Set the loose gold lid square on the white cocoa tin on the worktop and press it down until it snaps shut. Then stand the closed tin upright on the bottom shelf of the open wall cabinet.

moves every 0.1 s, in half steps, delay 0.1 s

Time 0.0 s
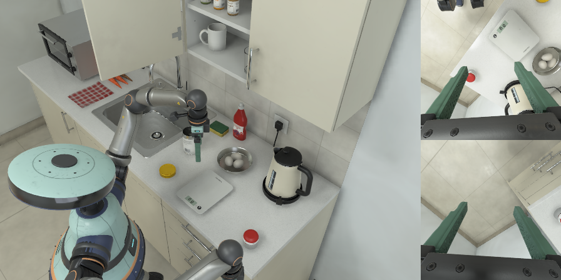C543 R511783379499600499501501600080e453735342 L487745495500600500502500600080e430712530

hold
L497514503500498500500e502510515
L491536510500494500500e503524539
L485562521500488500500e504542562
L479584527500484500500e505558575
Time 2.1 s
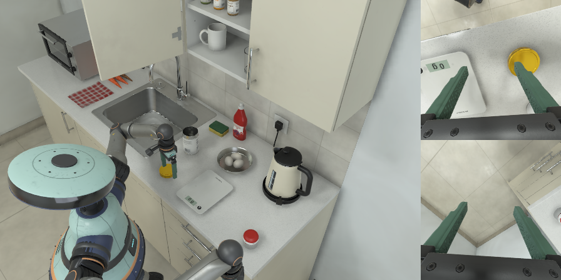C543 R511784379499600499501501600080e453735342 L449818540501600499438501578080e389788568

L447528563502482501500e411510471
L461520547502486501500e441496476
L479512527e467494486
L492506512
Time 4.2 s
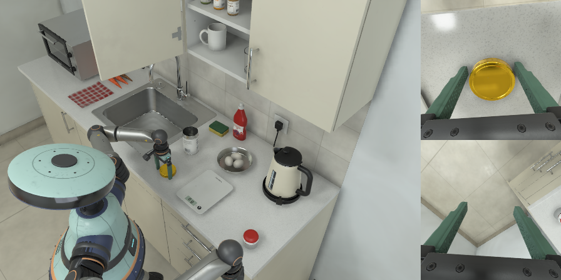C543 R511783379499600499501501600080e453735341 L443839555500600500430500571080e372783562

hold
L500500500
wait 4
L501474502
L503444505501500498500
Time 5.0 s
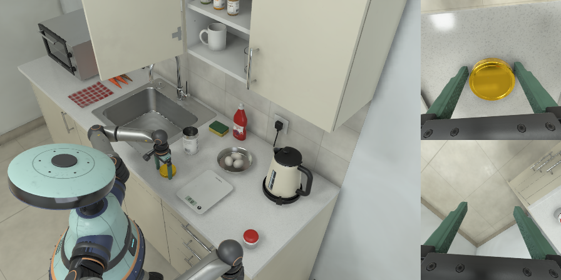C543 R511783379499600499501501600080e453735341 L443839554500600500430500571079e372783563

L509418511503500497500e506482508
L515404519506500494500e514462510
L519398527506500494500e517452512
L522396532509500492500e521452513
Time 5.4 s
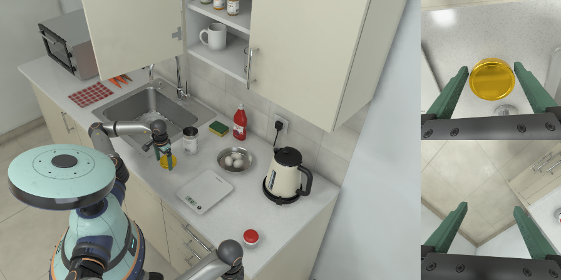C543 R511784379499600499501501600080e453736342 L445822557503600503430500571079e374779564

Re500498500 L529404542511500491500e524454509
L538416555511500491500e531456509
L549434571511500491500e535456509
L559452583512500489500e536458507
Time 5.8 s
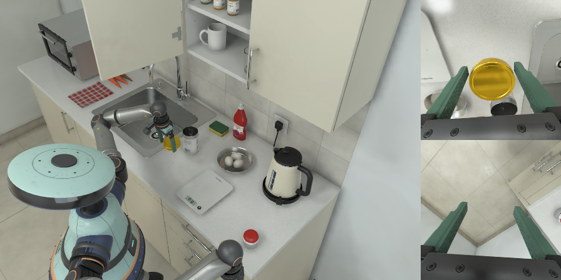C543 R511784379499600499501501600080e453735342 L451801566509599510430500571079e379768566

L559472587512500489500e534468506
L559484589512500489500e535488509
L548492575509502492500e535500509
L536496555506500494500e529506507
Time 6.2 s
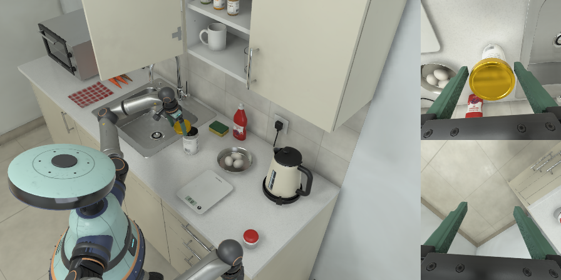C543 R511783379499600499501501600080e453735342 L463794584517597517430500571079e387762568

L517500528
hold
L500500500502500501500
hold
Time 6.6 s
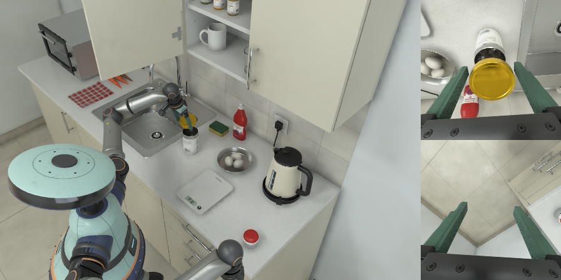C543 R511783379499600499501501600080e453735342 L468793592519596519430500571079e391763569

hold
L501522498
L501546496
L501556496
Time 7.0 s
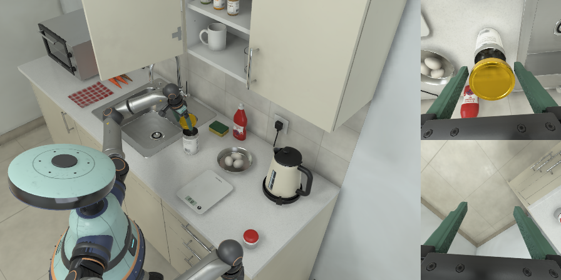C543 R511783379499600499501501600080e453735342 L468797591519596520430499571079e390762569

L501552498
L500538500
L501522502
L505512506
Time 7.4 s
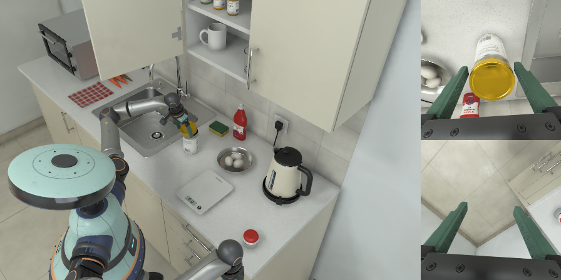C543 R511783379499600499501501600080e453735342 L469806591519596519430499571079e388762568

L508504507
L508502507
L506502508
L506502506498500501500
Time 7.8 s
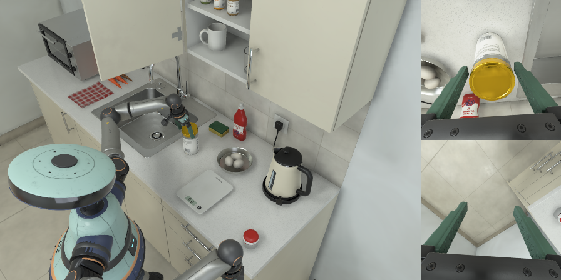C543 R511783379499600499501501600080e453735342 L470808593519596519430499571079e389762569

L507502504497500503500
L507502504494500506500
L505500506488500511500
L503498503488500513500
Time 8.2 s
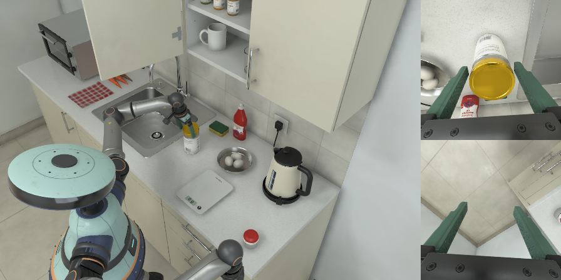C543 R511783379499600499501501600080e453735342 L471808593516597517430500571079e393763569

L501500502488500513500
L501500502488500511500
L502502501490500512500
L502506501493500510500
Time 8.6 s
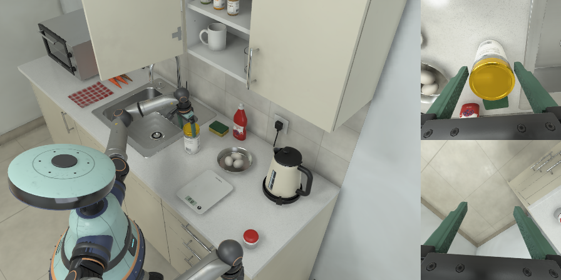C543 R511783379499600499501501600080e453735342 L472808594507600506430500571079e401767571

L502510501494500506500
L502510501494500505500
L500510500497500503500
hold
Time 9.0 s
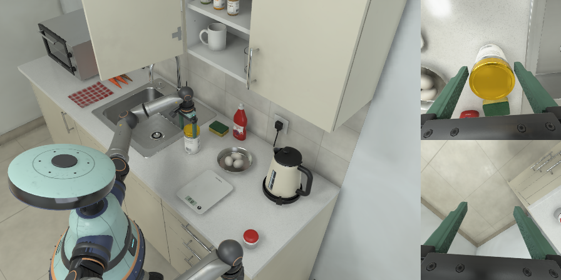C543 R511783379499600499501501600080e453735342 L472809594500600501430500571079e407770571

hold
hold
L500500500500500500510
hold
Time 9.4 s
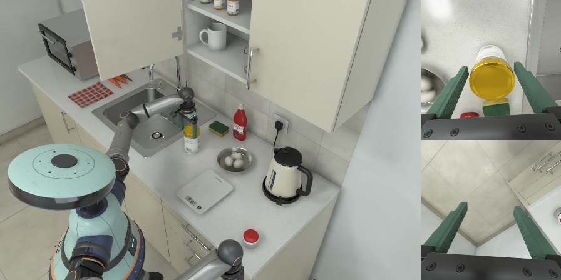C543 R511783379499600499501501600080e453735342 L472810594500600501430499571079e407770571

hold
hold
L499496498
L494488494
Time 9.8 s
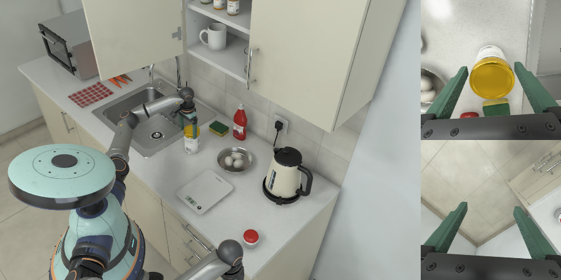C543 R511783379499600499501501600080e453735342 L472810594500600501430499571080e407770571

L492478493
L495470496498500499500
L499474498
hold
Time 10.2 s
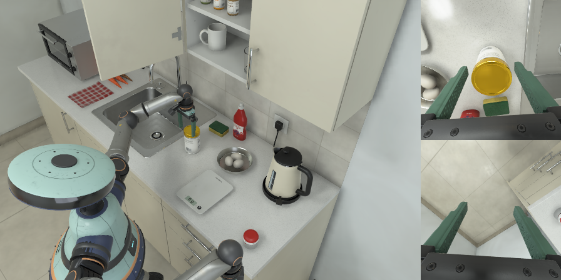C543 R511783379499600499501501600080e453735342 L471805593500600500430500571080e407770571

L500498500
hold
hold
L512502510500500500460
L521506519500500500460
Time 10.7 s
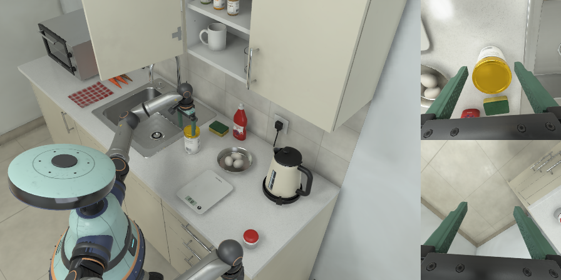C543 R511783379499600499501501600080e453735342 L471804593500600500430500571079e407770571

L525512522500500500461
L521514521
L511514512
L505514504
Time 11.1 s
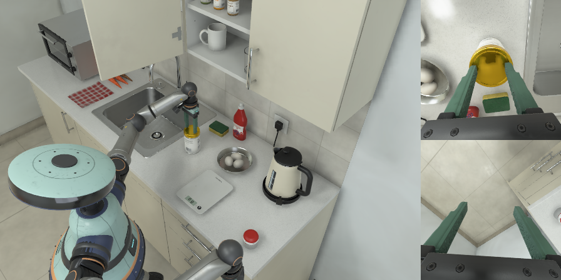C543 R511783379499600499501501600080e453735342 L476807598500600500430500571043e414773570

hold
hold
hold
L499514502
L499520502
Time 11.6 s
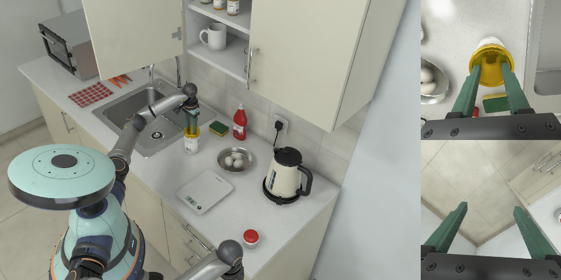C543 R511783379499600500501500600080e453735342 L476808598501600500430501571036e415773570

L499526502
L499532502
hold
hold
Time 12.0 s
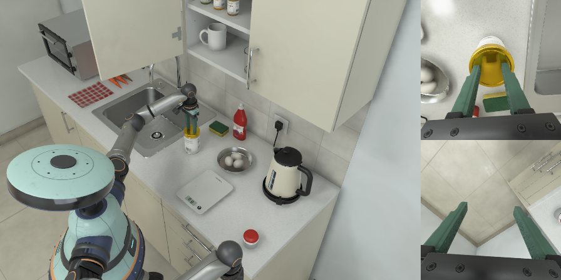C543 R511784379499600500501500600080e453735342 L476808598502600500430501571036e413773570

L499518502
L499506502
L500504500
hold
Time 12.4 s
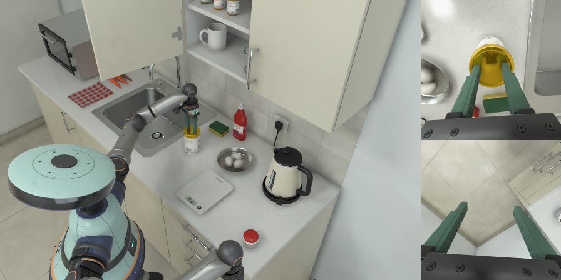C543 R511784379499600499501501600080e453735342 L476808598501600500430501571036e414773570

hold
hold
L494492498506502494540
L487480494512502487540
L479476487519504479540
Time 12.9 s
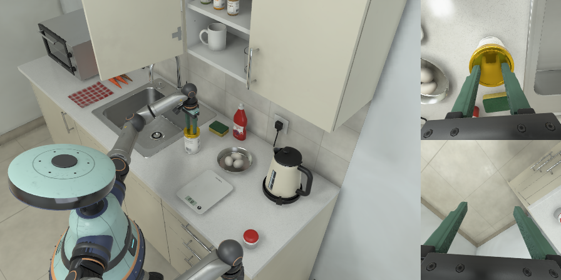C543 R512783379499600499501501600080e453735342 L476807598503600501430501572039e412772571

L478482483523504473532e390452492
L476494482523504472500
L477504485523506472500
L477508485523506472500
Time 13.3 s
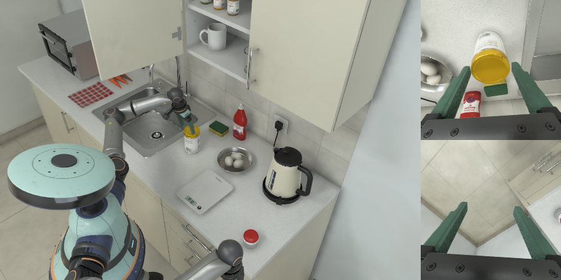C543 R511783379499600499501501600080e453735342 L471804594521596518432501574075e390762569

L479508485521506471500
L485510487521506471500
L490514491523506472500
L495518496523506472500
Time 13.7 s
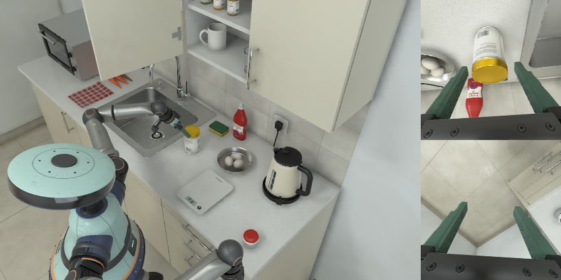C543 R511783379499600499501501600080e453735342 L466806591542585533435502576080e370759561

L500522500524506470500
L507524504523506472500
L509526505523504472500
L509526505523504472500e469568484
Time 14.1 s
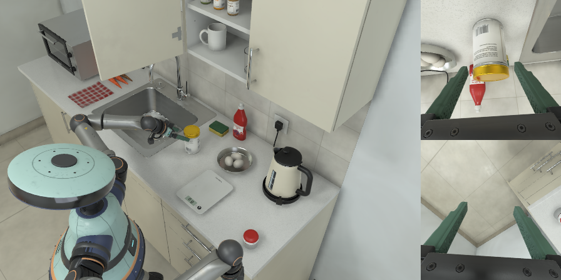C543 R511783379499600499501501600080e453735342 L466810591560566545439502579080e359762554

Re500496500 L509526505523506473500e472588481
L507522504519504479500e479578481
L505518504515502486500
L502508501509502492500
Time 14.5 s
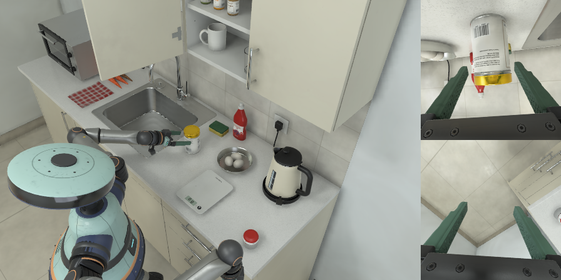C543 R511784379499600499501501600080e453735342 L468816592573543552442501581080e354781550

hold
hold
hold
L511504512
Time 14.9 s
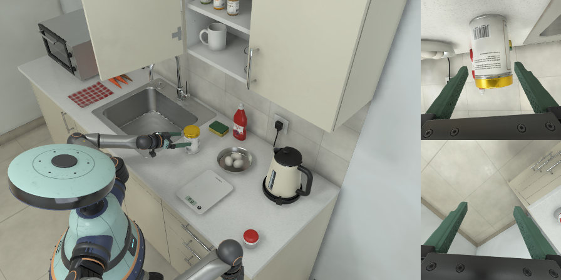C543 R511783379499600499501501600080e453735342 L468816592575540553442500582080e353782549

L521510519
L527514521
L527514521
L528514519
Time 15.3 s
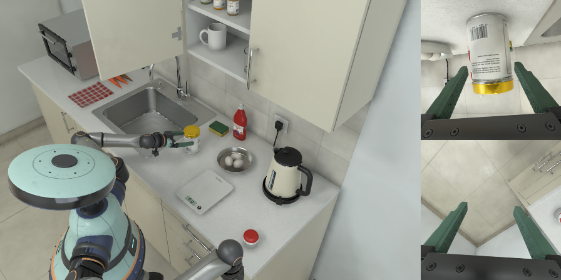C543 R511783379499600499501501600080e453735342 L472818595575540553442500582080e357783552

L526514518
L522514517e524522511
L521512515e520524508
L512508508e513516504
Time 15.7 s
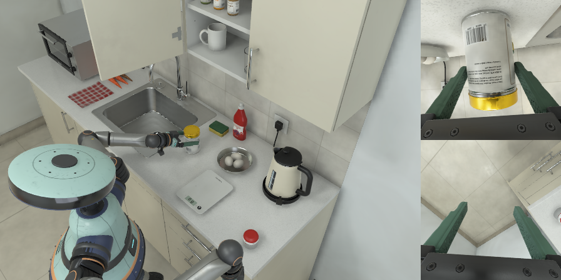C543 R511783379499600499501501600080e453735342 L478821600575540553442500582080e363786556

L504502501e504506501
Le500502500
hold
L500500500500500500460
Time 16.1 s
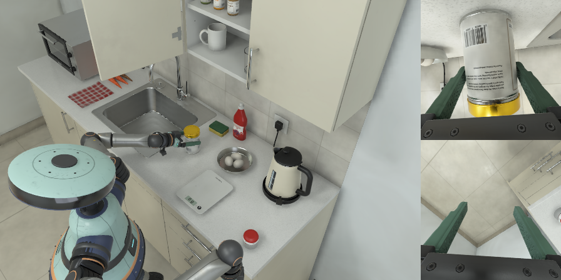C543 R511784379499600499501501600080e453735342 L479822601575540553442500582080e364789557

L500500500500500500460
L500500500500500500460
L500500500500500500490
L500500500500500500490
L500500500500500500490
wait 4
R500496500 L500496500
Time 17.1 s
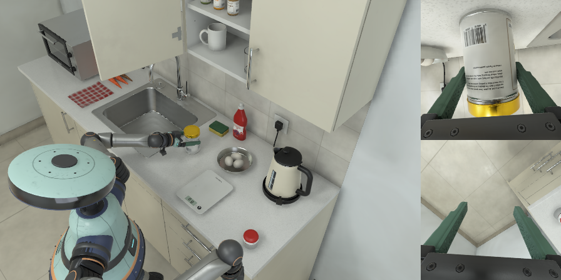C543 R511783379499600499501501600080e453735342 L479822601575540553442500582077e364789557

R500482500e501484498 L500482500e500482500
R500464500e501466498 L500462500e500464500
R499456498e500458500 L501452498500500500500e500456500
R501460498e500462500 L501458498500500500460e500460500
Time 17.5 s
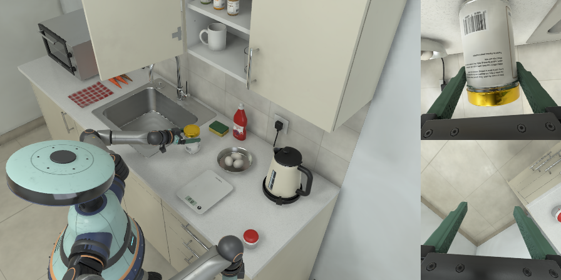C543 R511778379499600499501501600080e453731342 L479817601575540553442500582078e364784557

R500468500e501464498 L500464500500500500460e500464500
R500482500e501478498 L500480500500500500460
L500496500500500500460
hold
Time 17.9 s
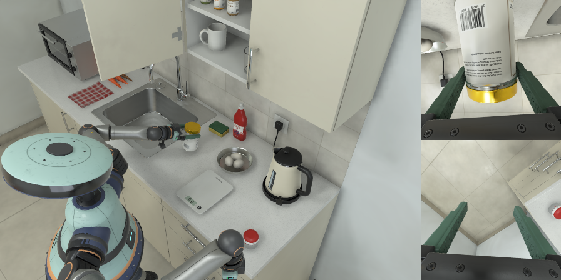C543 R511772379499600499501501600080e453724341 L479811601574541553442500581080e364777557

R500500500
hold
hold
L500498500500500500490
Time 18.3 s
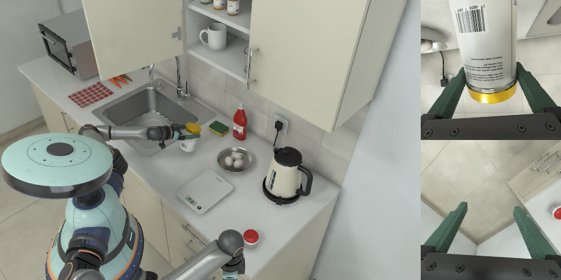C543 R512772379499600499501501600080e453724342 L479811601574541553442500582077e364777557

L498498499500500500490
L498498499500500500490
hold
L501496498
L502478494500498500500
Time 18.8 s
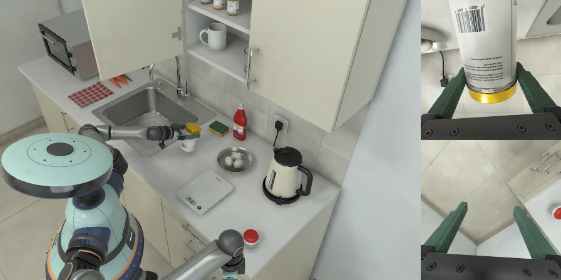C543 R512772379499600499501501600080e453724342 L479811601574541553442500582076e364777557

L502452486500496500500
L503424478500494500500e503482505
L502406473500492500500
L502398473501490498500
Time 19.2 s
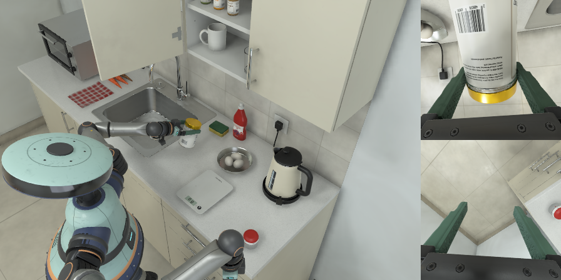C543 R512772379499600499501501600080e453724342 L480799597572541555439500579076e364774558

L504396472501490498500e518484516
L508394473501492498500e532488520
L508394475501494498500e539490522
L508392475501494498500e549484525
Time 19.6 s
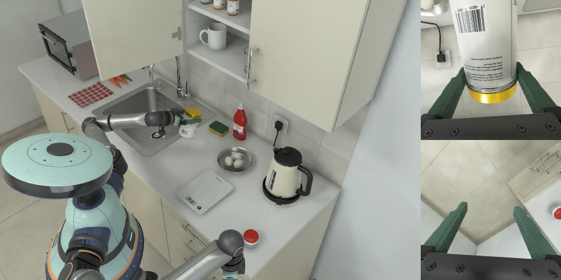C543 R512772379499600499501501600080e453724342 L481777591569541560434500575076e369770561

L508394473500494500500e560484529
L511394476501494498500e573480528
L511396478e580478524
L513394479502496499500e589476523
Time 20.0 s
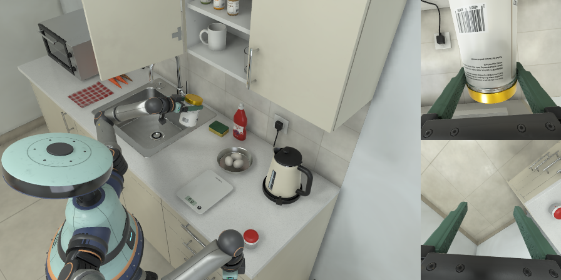C543 R512772379499600499501501600080e453724342 L482754586566541562432500573076e382766567

L513392479e601472518
L513394477500498500500
L515394479
L515394479501498498500
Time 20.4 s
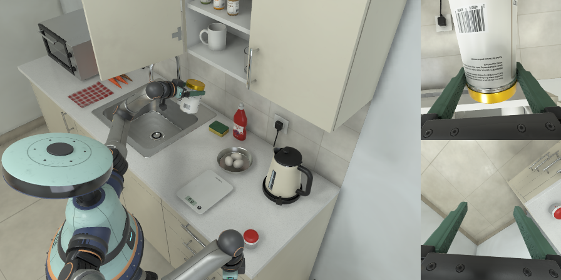C543 R512772379499600499501501600080e453724342 L485731581565542563431500572076e403760571

L515398479
L517404480e575438475
L516410482e545430474
L512412483501500498500e525426472
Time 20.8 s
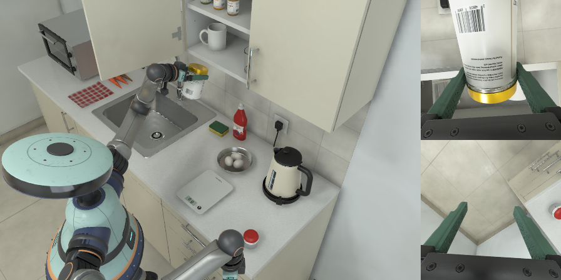C543 R512772379499600499501501600080e453724342 L488709577565541564430500572076e424748567

L512408483e523422465
L512410481e515424463
L511428485e505436468
L505450489e499456477
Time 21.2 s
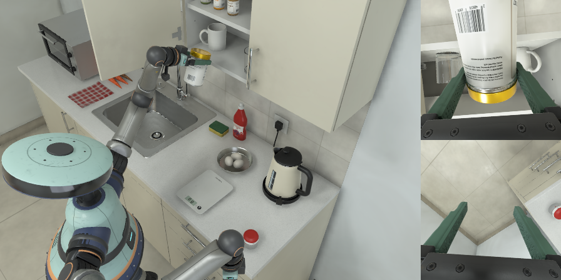C543 R512772379499600499501501600080e453724342 L491690573565541564430500571076e429731560

L501476496
hold
hold
hold
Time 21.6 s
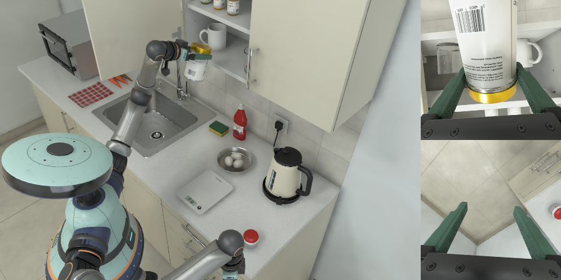C543 R512772379499600499501501600080e453724341 L491686572565540564430500572076e429725557

L508492502506500494500
L515486505512500487500e486510510
L520484508518500482500
L522480509521500479500
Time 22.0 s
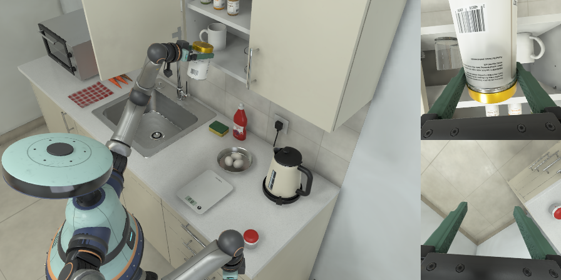C543 R512772379499600499501501600080e453724342 L494684573568532566430500571076e427727558

L523478507521500479500
L524478505521500479500
L520480504518500482500
L513486504512500487500
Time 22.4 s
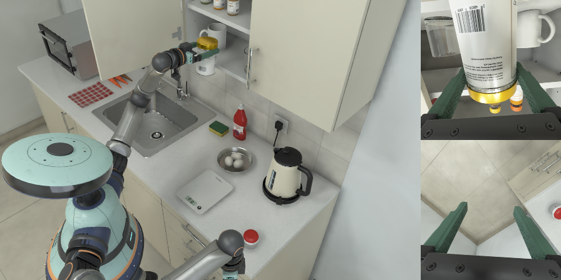C543 R512772379499600499501501600080e453724342 L499680575571510570430500571076e426732561

hold
L500496500503502497500
hold
L500500500500500500500
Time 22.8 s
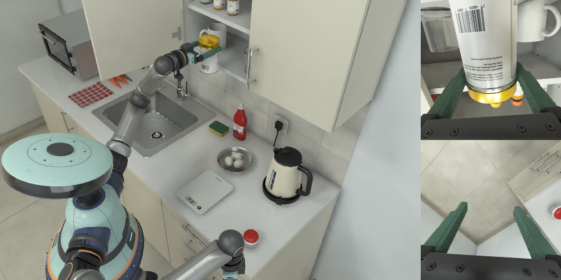C543 R512772379499600499501501600080e453724342 L500679575572503570430500572076e426734562

L504500501
L516500515
L532500533
L549502546
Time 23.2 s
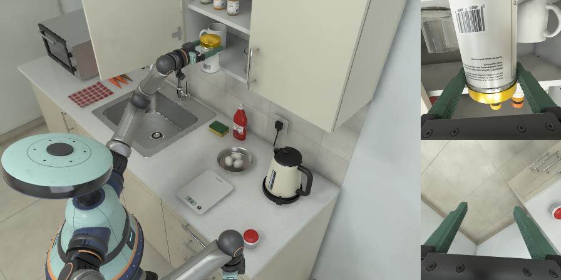C543 R512772379499600499501501600080e453724342 L503679577572504570430500572076e426734562

L557502555
L558502557
L557502555
L551506547502500501500
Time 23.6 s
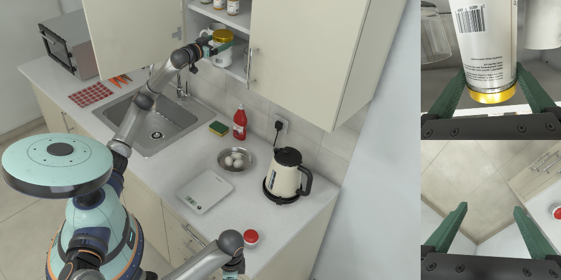C543 R512772379499600499501501600080e453724342 L517680591572504570430501572076e431734560

L541510537
L521512521
L505514506
L499508498
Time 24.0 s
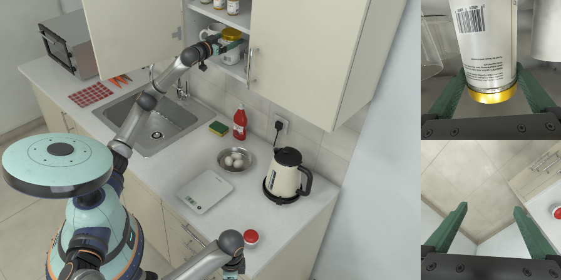C543 R512772379499600499501501600080e453724342 L522682597572503570430500572076e433734559

L500510500
L502510501
hold
L502510501499500502510
hold
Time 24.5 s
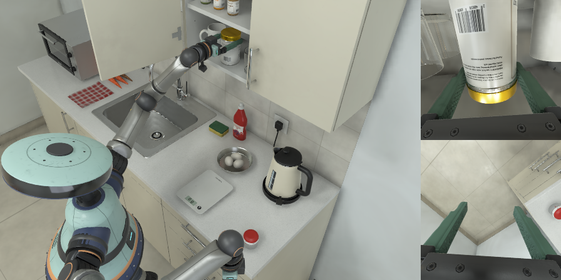C543 R511772379499600499501501600080e453724341 L522682596572502570430501572076e433735560

hold
L500502500
L497500497
L486500485
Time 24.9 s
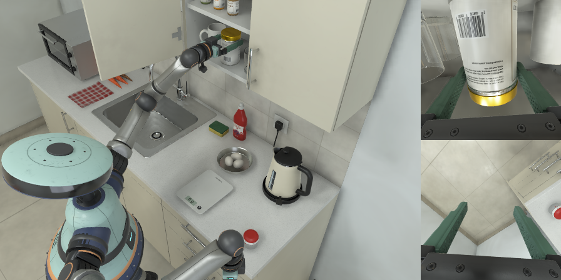C543 R511772379499600499501501600080e453724342 L522683596572503570430500572080e432735560

L469500472
L455498457
L445498448
L436500437
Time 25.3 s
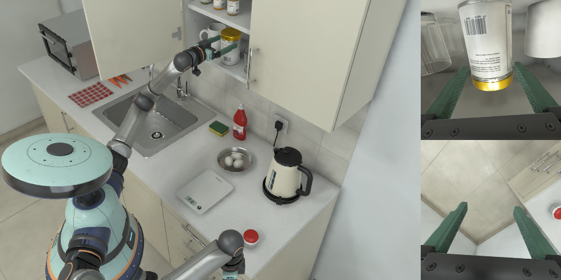C543 R512772379499600499501501600080e453724342 L514683589572503570430500572080e429737562

L432500433
L443500445
L461500463498500501500
L481500482e492492500
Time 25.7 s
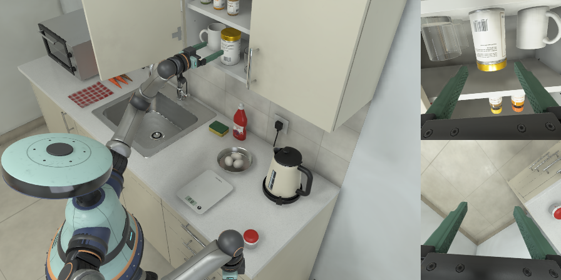C543 R511772379499600499501501600080e453724342 L501683576572503570430500572080e425738564

hold
hold
hold
L501500498
hold
